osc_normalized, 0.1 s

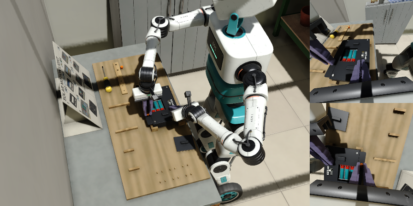R 470 84 944, 0 0 -100, 100 6 0, 13. L 344 75 933, 21 -73 -65, -96 -27 -1, 4. Base. Camera 665 1165 2312, -13 -63 -76, -98 20 0

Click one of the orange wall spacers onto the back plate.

[0.003, -0.005, -0.006, -0.012, -0.007, 0.000, 1.00, 0.000, 0.000, 0.000, 0.000, 0.000, 0.000, 0.89, 0.000, 0.000, 0.000]
